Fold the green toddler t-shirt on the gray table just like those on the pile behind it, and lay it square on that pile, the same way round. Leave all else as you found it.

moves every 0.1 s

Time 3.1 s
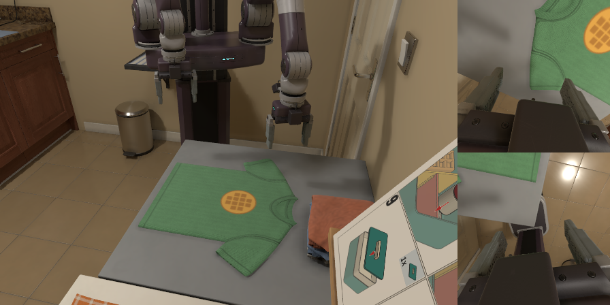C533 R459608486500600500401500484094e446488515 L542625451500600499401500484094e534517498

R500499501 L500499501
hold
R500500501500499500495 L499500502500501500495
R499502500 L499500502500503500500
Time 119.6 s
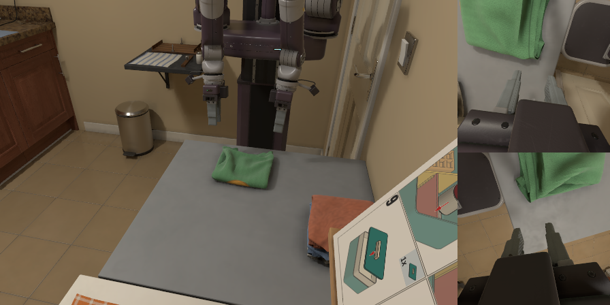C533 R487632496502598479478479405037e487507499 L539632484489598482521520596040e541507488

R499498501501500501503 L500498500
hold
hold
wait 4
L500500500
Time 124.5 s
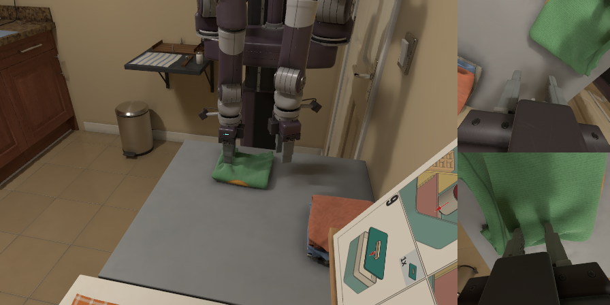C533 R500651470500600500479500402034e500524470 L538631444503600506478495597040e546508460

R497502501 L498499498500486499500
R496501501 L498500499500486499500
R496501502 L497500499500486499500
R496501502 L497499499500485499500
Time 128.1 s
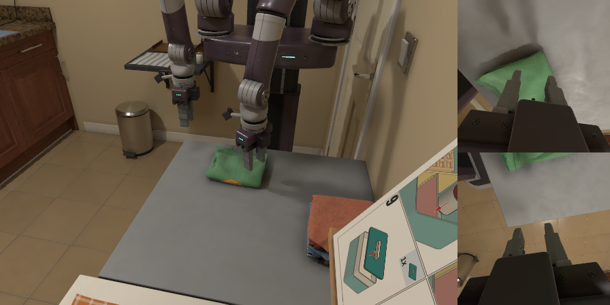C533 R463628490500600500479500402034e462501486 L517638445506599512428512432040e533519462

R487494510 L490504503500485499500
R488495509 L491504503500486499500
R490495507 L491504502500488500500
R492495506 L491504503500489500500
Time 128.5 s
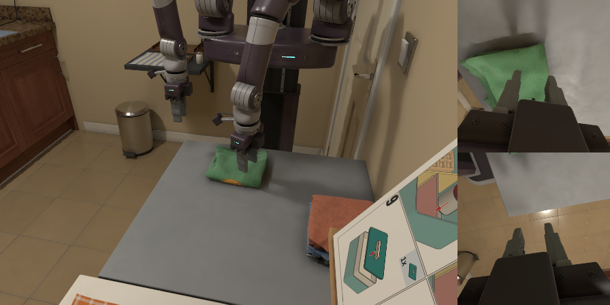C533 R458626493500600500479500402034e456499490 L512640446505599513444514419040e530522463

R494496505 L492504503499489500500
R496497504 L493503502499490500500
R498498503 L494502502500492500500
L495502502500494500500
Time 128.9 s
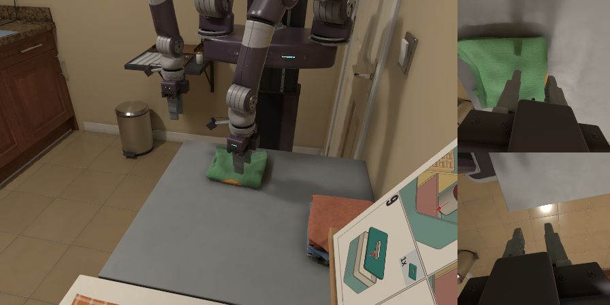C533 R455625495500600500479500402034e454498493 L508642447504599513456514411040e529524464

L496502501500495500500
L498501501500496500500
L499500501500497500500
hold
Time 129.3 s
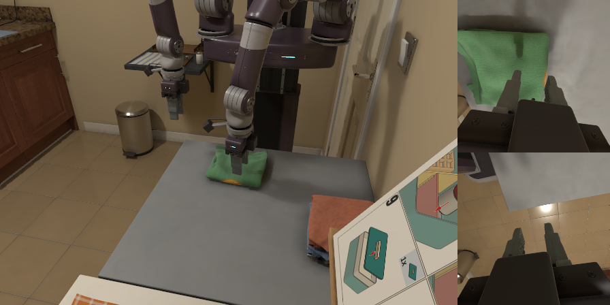C533 R455625495500600500478500402034e454498492 L507643447503599514462514409040e528525464

hold
L501499501
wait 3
L502499501
R501499500
hold
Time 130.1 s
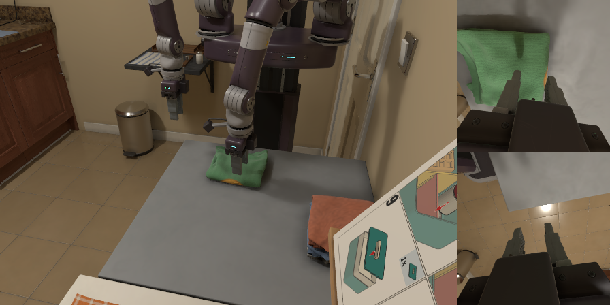C533 R455625494500600500479500402034e454498492 L507643447503599514462514409040e528525464

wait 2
L500500500500499500500
L498502500500497500500
L496504500500494499500
L494505501499493499500
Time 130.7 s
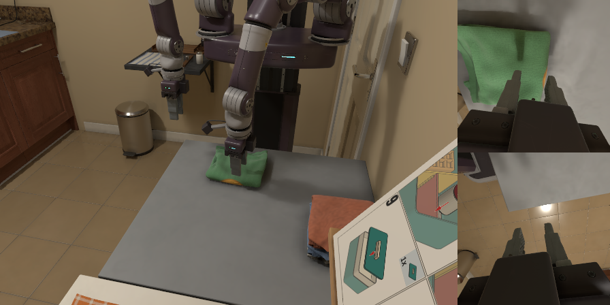C533 R455625494500600500479500402034e454498492 L506644447503599514466514407040e527527464

L493506501499492499500
L494507500500492499503
L495507500500494500500
L497507500499496500500
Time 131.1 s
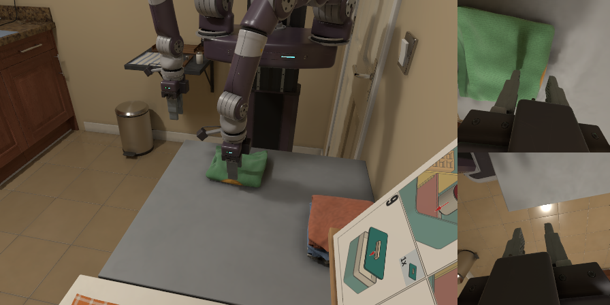C533 R455625494500600500479500402034e454498492 L503647447503599514477515404043e526531464

L499507501
L500508501
L500508501
L500508501
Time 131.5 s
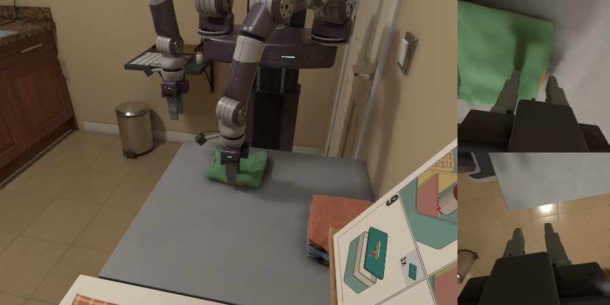C533 R455625494500600500479500402034e454498492 L502651447503599514478514403043e525534465

L501508502
L501507501
L501506501
L501505501
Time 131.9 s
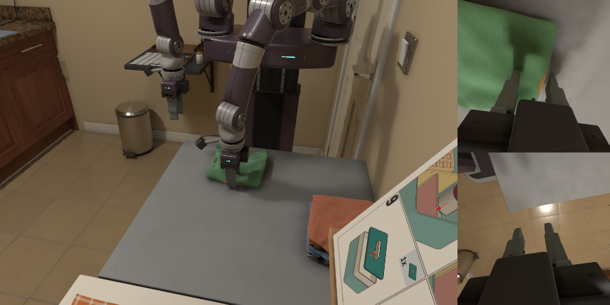C533 R455625494500600500479500402034e454498492 L502654447503599514478514403043e525537464

L501504501
L501504500
L501503500
L501503501
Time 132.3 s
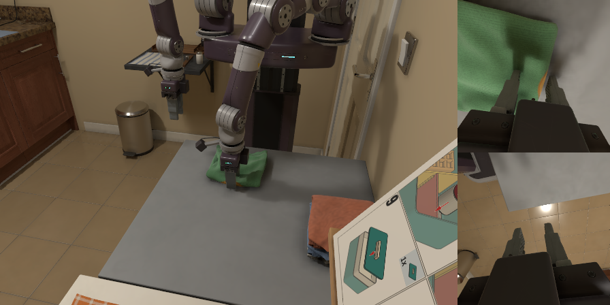C533 R455625495500600500479500402034e454498492 L502655447503599514478514403044e525539464

hold
hold
hold
L502503501500500500492
hold
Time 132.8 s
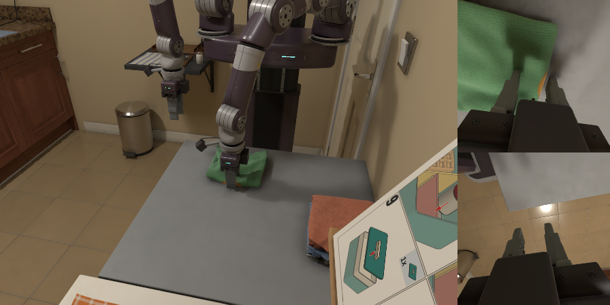C533 R455625494500600500479500402034e454498492 L502656447503599513478514403042e525539464

hold
L501503501500500500497
hold
hold
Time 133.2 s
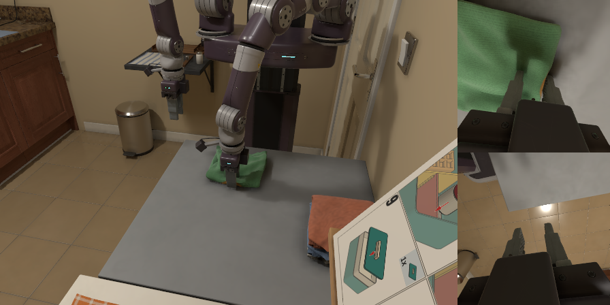C533 R455625495500600500479500402034e454498492 L502656447503599514478515404033e525539464

L501503500499500500494
hold
L501503500499500500491
hold
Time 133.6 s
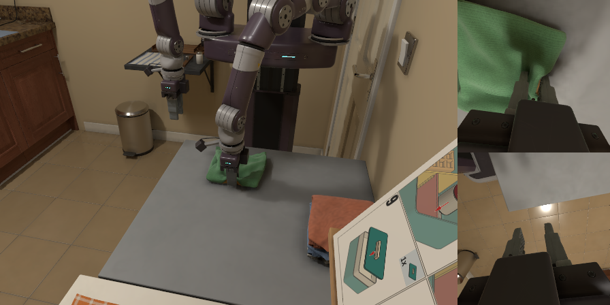C533 R455625495500600500479500402034e454498492 L502655447504599515478515404020e525539464

L502504500499500501493
hold
L501504500499500500493
hold
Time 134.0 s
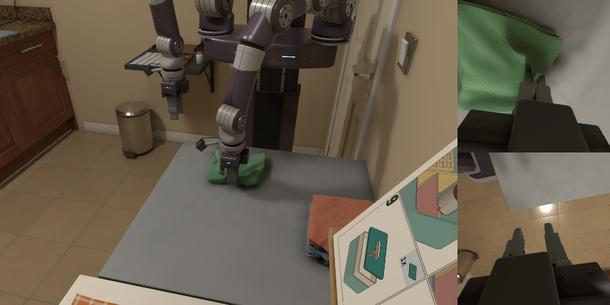C533 R455625495500600500479500402034e454498492 L502655447503599514478514404008e525539464

hold
hold
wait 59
L502502502
L502500502
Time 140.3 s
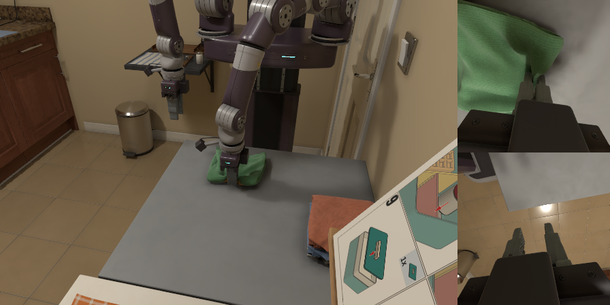C533 R455625494500600500479500402034e454498492 L502655447503599514478514403008e525539464

L502495502
R502499501 L502490503
L502485504499500500500
L502483504
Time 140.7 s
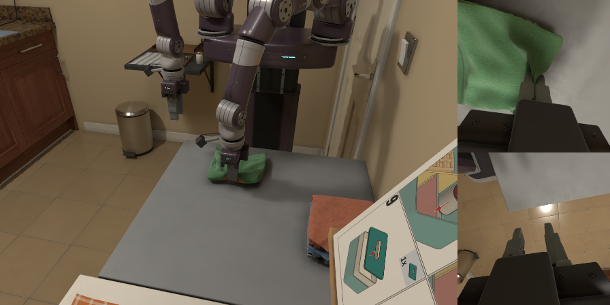C533 R455625494500600500479500402034e454498492 L502652448503599513478514403006e525534465

L501481503
L501480502
L502480502499500500500
L502481503
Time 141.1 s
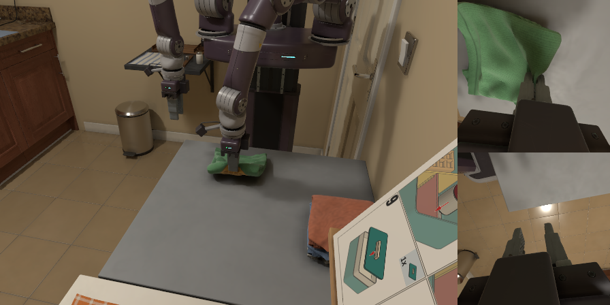C533 R455625494500600500479500402034e454498492 L502644448503599512478512403006e525526466

L502482504
L502482503499500500500
L502482503
L502481503499500500500
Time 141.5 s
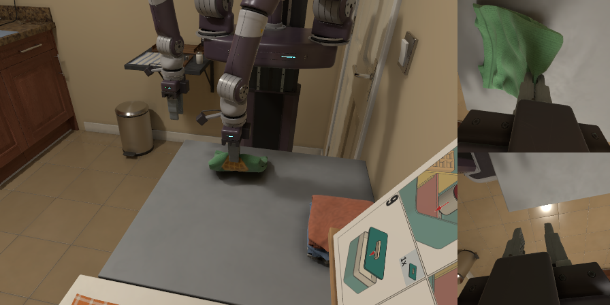C533 R455625494500600500479500402034e454498492 L503636450503599511478511403006e526519468

L502481504498500500500
L502480504
L502480504498500500500
L503480503
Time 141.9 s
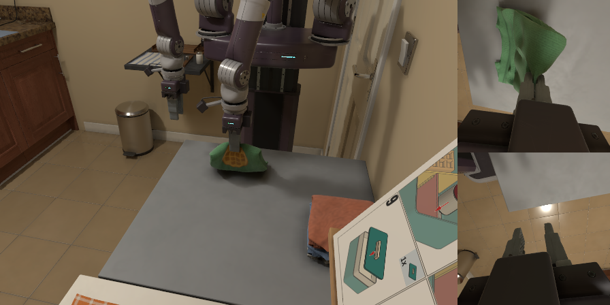C533 R455625494500600500479500402034e454498492 L503628451502600508478508403006e528511471

L503481503498500499500
L503481503
L502481502499500500500
L503481501499500501500
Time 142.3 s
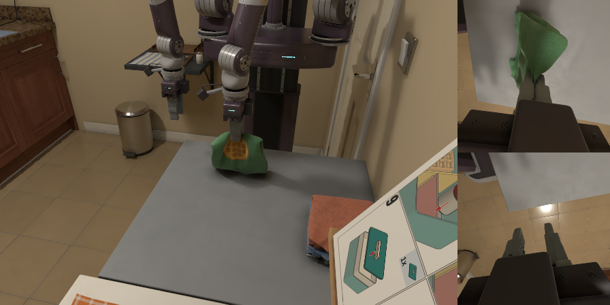C533 R455625494500600500479500402034e454498492 L504620452503600506478506403006e529504474

L504482500498500500500
L504482498
L505481496499500500500
L506480494499500501500
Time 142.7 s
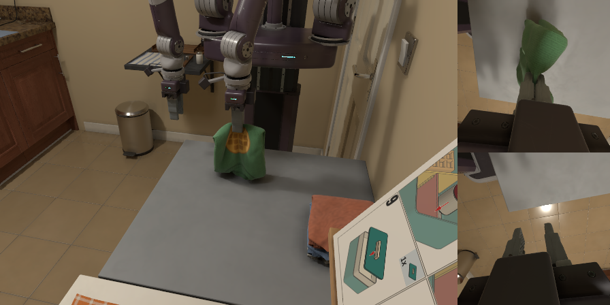C533 R455625494500600500479500402034e454498492 L505612451502600503478504402006e533498476

L508479492499500501500
L509479491
L509480490499500500500
L508481490
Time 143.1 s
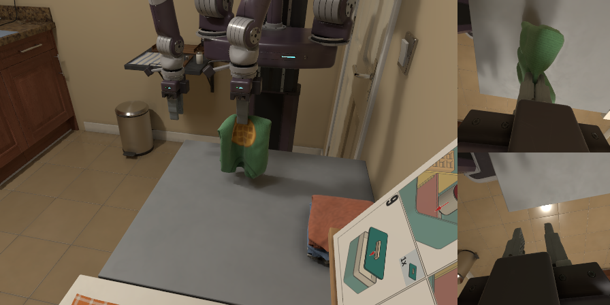C533 R455625494500600500479500402034e454498492 L508605447501600502478502402006e538492477

L508483491499500501500
L508484491
L508487493
L507488493499500500500
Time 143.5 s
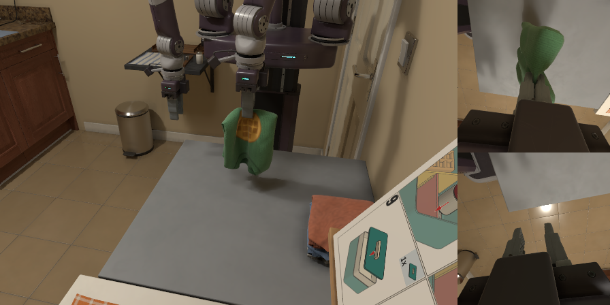C533 R455625494500600500479500402034e454498492 L511597443500600501478501402006e542488477

L505492495
L503495498
L502497499
hold
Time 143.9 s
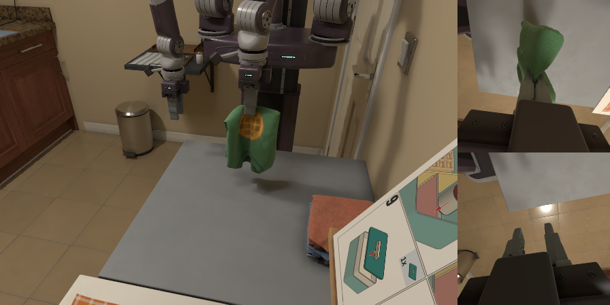C533 R455625494500600500479500402034e454498492 L512595441500600500478500402006e543487477

hold
hold
hold
hold
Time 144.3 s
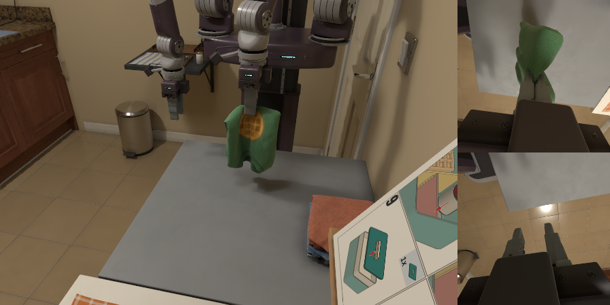C533 R455625494500600500479500402034e454498492 L513595441500600500478500402006e543487477

hold
hold
hold
hold
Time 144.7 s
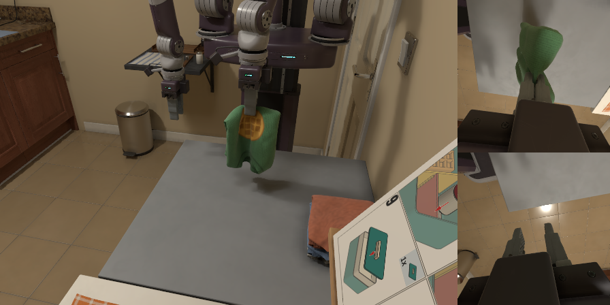C533 R455625494500600500479500402034e454498492 L513595441500600500478500402006e543487477

hold
hold
hold
hold
hold
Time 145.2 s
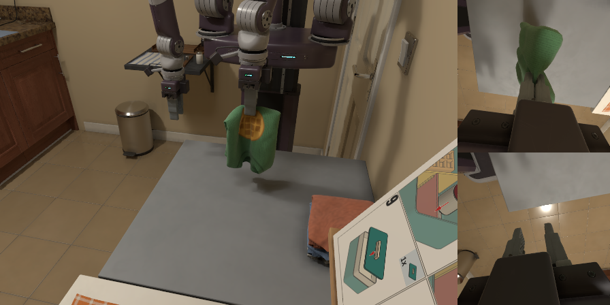C533 R455625494500600500479500402034e454498492 L513595441500600500478500402006e543487477

hold
L503499499
L505498496499500501500
L509498491
L512497487499500501500
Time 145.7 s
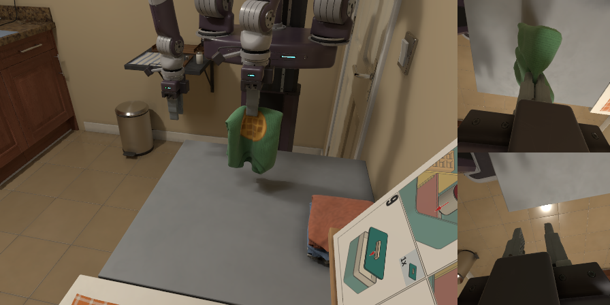C533 R455625494500600500479500402034e454498492 L514595439499600499478499402006e544487477

L515497483498500501500
L518496479497500501500
L521496476497500501500
L522496473497500502500
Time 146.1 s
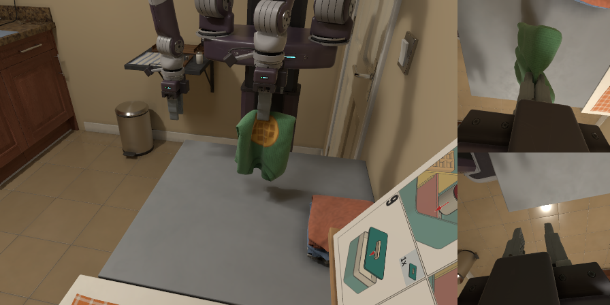C533 R455625494500600500479500402034e454498492 L521593430498600497478496403006e549487473

L523496471496500502500
L524496469496500501500
L525496468496500500500
L525496468495500501500
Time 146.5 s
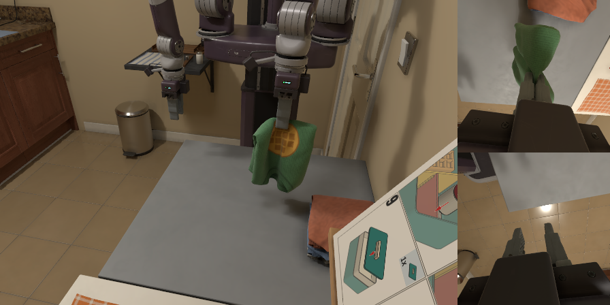C533 R455625494500600500479500402034e454498492 L531592416496600492478491403006e555488468

L524496469495500501500
L524496469495500500500
L522496470495499500500
L520497472495499500500
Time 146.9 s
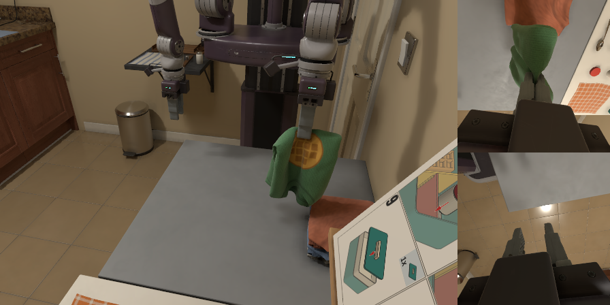C533 R455625494500600500479500402034e454498492 L541591403495599486479485404006e561491463

L518498474495500500500
L515499477495500500500
L513499479496500500500
L512499480496500500500
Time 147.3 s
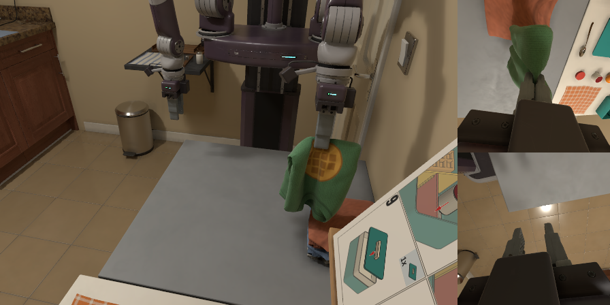C533 R455625494500600500479500402034e454498492 L547591393495598480479480404006e564494459

L511499479495500500500
L511499479495500500500
L511499479495500500500
L510499479495500500500
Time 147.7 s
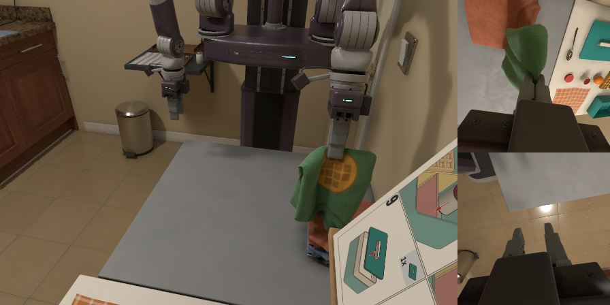C533 R455625494500600500479500402034e454498492 L552590383494596474479473406006e567498456

L510500479495499500500
L510500479495499500500
L510500480495500500500
L509500481495500500500
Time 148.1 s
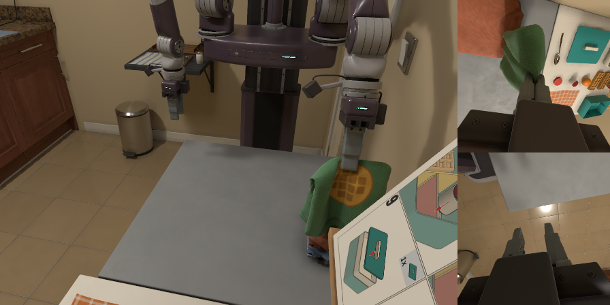C533 R456625494500600500479500402034e454498492 L556591374495595468479467408006e569502452

L508500483495500500500
L508501484496500499500
L507501486496500499500
L506500487496500500500
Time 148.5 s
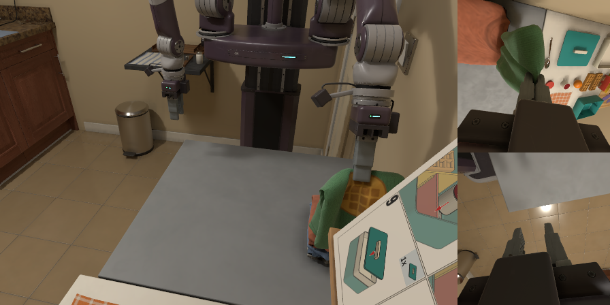C533 R456625494500600500479500402034e454498492 L559592367495593463479463409006e570507449

L506501489497500500500
L505501491497500500500
L503501495497500500500
L502501497
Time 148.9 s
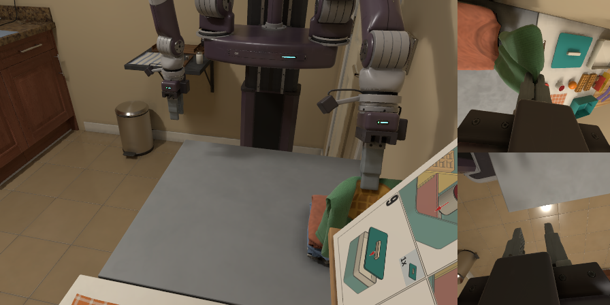C533 R456625494500600500479500402034e454498492 L561593362495591459479459411006e571510448

L502502499
L501503501499500500500
L501505501
L501507501499500500500
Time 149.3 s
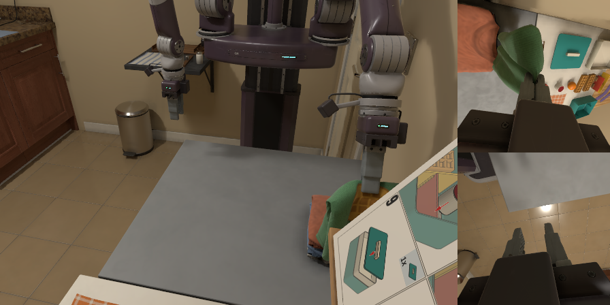C533 R456625494500600500479500402034e454498492 L562594361495591458479458412006e571511448

L501508501
L501509502499500500500
L501509501
L501508501
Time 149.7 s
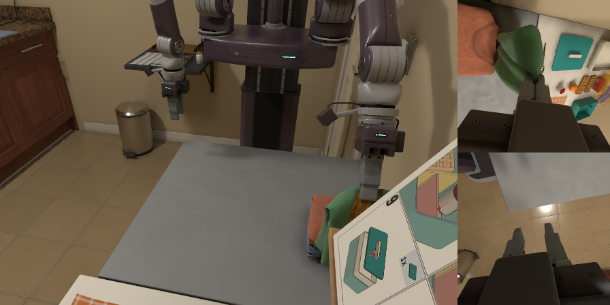C533 R456625494500600500479500402034e454498492 L562599361495590457479457412006e571513447

L500508501
L500507502499500500500
L501507503
L501506504498500500500
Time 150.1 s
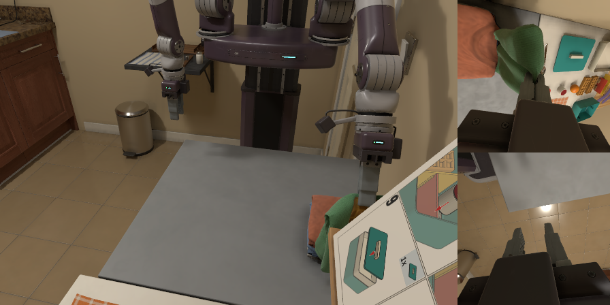C533 R456625494500600500479500402034e454498492 L562602362495590457479457412006e571515446

L501506506
L502505509498500501500
L503506511498500501500
L503506512498500500500
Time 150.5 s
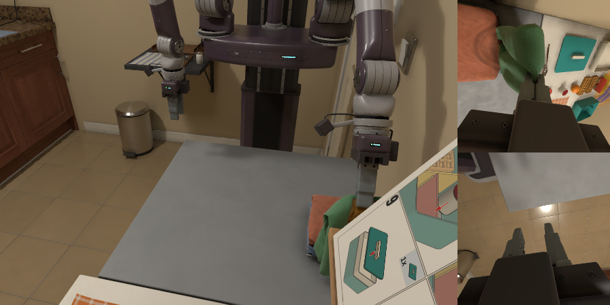C533 R456625494500600500479500402034e454498492 L563605365495589454479454414006e572513447

L503506513498500500500
L503505514497500500500
L503505515
L503505514498500500500
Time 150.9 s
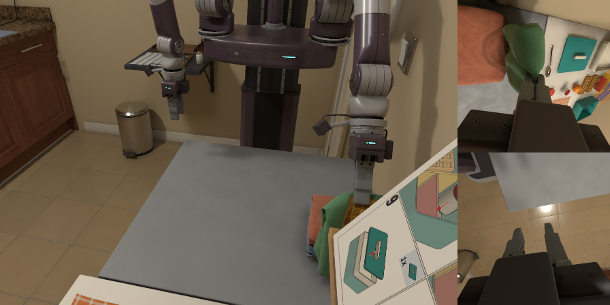C533 R456625494500600500479500402034e454498492 L564608370495587451479451415006e572511449

L503504513498499500500
L503504513498499500500
L503503511498500500500
Re500500501 L503502510e501496499
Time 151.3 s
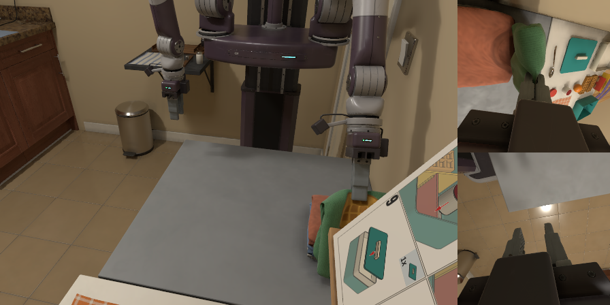C533 R456625494500600500479500402034e454498492 L565610375495585448480449417006e572509450

L502501507499500500500
L501501505
hold
hold
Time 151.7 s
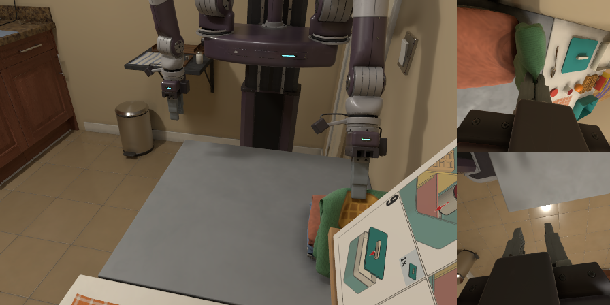C533 R456625494500600500479500402034e454498493 L566611377495585448480448417006e572508450

hold
hold
hold
L500499501
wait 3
L500499503499500500500
L501500504
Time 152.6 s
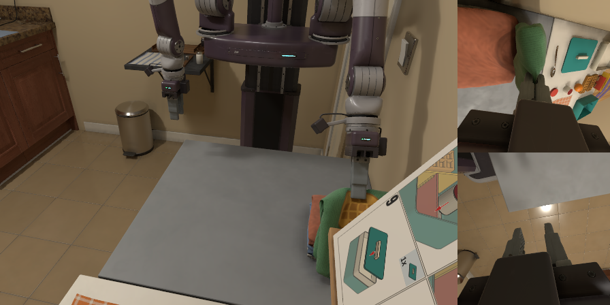C533 R456625494500600500479500402034e454498493 L565611377495585447480448417006e572508451

L501501506498500500500
L502501507497500500500
L502502509496500500500
L503504511496500500500
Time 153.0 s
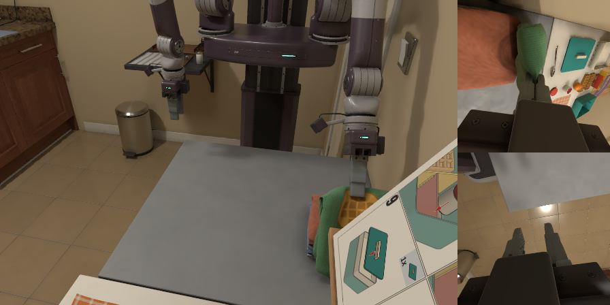C533 R456625494500600500479500402034e454498493 L566612379495583444479444419006e573507451

Re500500499 L503504512495500501500e501503505
L503504513495500501500
L503504513495500500500
L503504513495500500500
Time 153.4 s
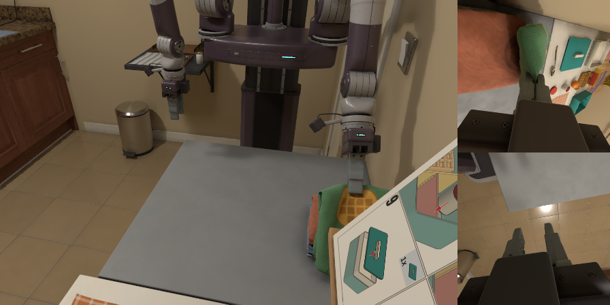C533 R456625494500600500479500402034e454498492 L567614384494579439480439423006e573508453

L503505513495500500500
L503506513495500500500
L502506511495500500500
L502506511495500501500
